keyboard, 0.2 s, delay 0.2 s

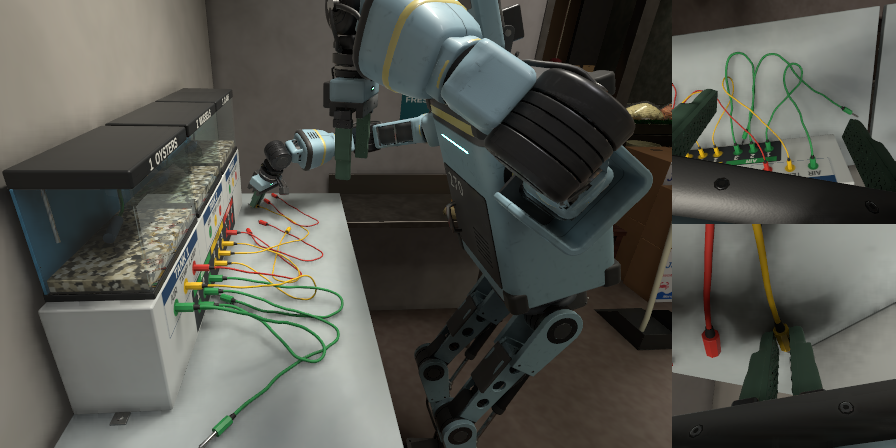R -260 522 1270, -43 87 24, -47 1 -88, 11. L 31 172 603, 1 100 0, -27 0 -96, 110. Base. Camera 545, 1 42 91, 100 -3 0

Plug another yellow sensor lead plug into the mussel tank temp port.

R> d7 r18 s37 q3 x11
